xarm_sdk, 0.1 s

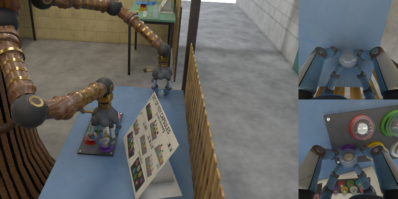R 473 -229 58, 0 0 -100, 80 60 0, 51, tips 0 -35 178, 37 -1 178, 0 35 179, -35 0 178. L 747 355 27, 0 0 -100, -71 71 0, 48, tips 0 33 179, 34 0 179, 0 -35 179, -34 0 179. Base. Camera 668 -1421 950, 0 87 -49, 100 2 5
right.set_servo_cartesian([473.4, -229.0, 58.4, -179.9, 0.1, 126.8])
right.set_gripper_position(223)
right.move_thumb(0.0, -35.4, 178.4)
right.move_index(36.7, -0.5, 178.2)
right.move_middle(0.3, 35.4, 178.6)
right.move_ring(-35.0, -0.2, 178.0)
left.set_servo_cartesian([746.5, 355.5, 27.4, 179.9, 0.1, -135.0])
left.set_gripper_position(209)
left.move_thumb(0.0, 33.0, 179.4)
left.move_index(34.5, -0.1, 179.2)
left.move_middle(0.0, -34.6, 179.2)
left.move_ring(-34.4, 0.3, 178.8)
base.move(0.0, 0.0, 0.0)

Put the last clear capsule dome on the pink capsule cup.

right.set_servo_cartesian([472.8, -228.8, 63.5, -179.9, 0.1, 126.7])
right.set_gripper_position(247)
right.move_thumb(0.0, -37.7, 178.4)
right.move_index(39.0, -0.5, 178.3)
right.move_middle(0.3, 38.0, 178.6)
right.move_ring(-37.3, -0.2, 178.0)
left.set_servo_cartesian([746.8, 356.0, 26.8, 180.0, 0.2, -135.0])
left.set_gripper_position(137)
left.move_thumb(0.0, 32.0, 178.4)
left.move_index(32.5, -0.1, 178.2)
left.move_middle(0.0, -32.6, 178.2)
left.move_ring(-33.4, 0.3, 177.8)
